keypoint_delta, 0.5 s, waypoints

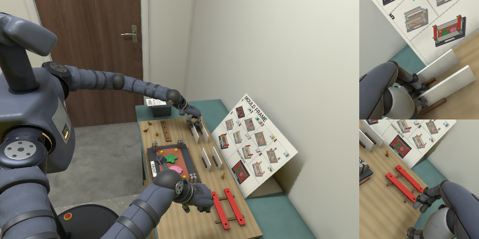R 95 663 397, 0 100 0, 91 -1 42, 33, tips 15 23 125, 24 71 126, 6 71 126, -10 41 66, -22 39 59. L 130 781 951, 7 100 2, -97 7 -24, 0, tips 15 -40 124, 25 -52 125, 6 -52 125, -10 -40 62, -21 -39 56. Base. Camera 847, 4 62 79, 100 -7 0

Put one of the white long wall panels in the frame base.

R500500500496500498504500502t500500500i499501500r500500500l500500500 L486457427t506463479i493520489m499518488r500500496l500499496 B500500500
